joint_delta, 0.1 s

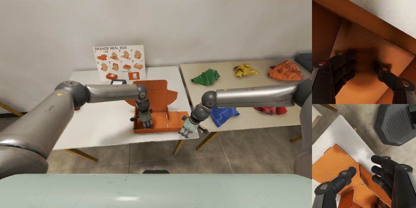R joints 83 44 -120 111 -51 -14 3, 419 -185 74, 2 14 -99, -86 51 6, 30, tips 0 -25 145, 23 23 147, 0 23 146, -23 23 147. L joints 71 15 -107 76 -64 -12 -4, 503 72 20, 0 0 -100, 91 42 -1, 35, tips 0 27 144, 23 -25 146, 0 -26 146, -23 -25 146. Torso joints 839. Base. Head 0 54. Camera 123 -1 776, 58 0 -81, 0 -100 0

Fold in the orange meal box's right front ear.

R502499501498498503500501t500500500i500500500m500500500r500500500 L488493493479513503488485t500496500i500502500m500502500r500502500 T499 B500500500
